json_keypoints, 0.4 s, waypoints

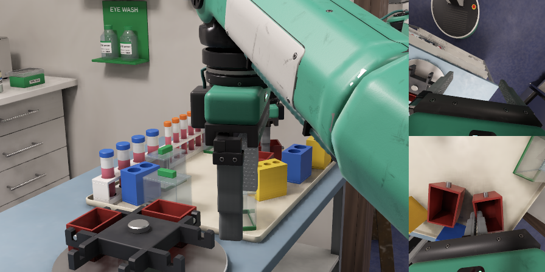R 435 -523 917, -1 0 -100, 26 -97 0, 4. L 379 327 1133, 0 0 -100, 0 100 0, 110. Base. Camera 306 843 1354, 20 -94 -28, -98 -20 -2
{"right": {"points": [436.0, -522.5, 1037.2, 431.7, -511.3, 917.3, 437.8, -534.0, 917.2]}, "left": {"points": [379.0, 326.4, 1253.2, 378.7, 391.6, 1133.3, 378.7, 261.6, 1133.1]}, "base": [0.0, 0.0, 0.000]}

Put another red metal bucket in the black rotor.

{"right": {"points": [440.3, -508.7, 1127.8, 436.8, -499.0, 1007.8, 441.8, -518.4, 1007.7]}, "left": {"points": [378.8, 326.3, 1253.3, 378.6, 391.4, 1133.4, 378.6, 261.4, 1133.3]}}
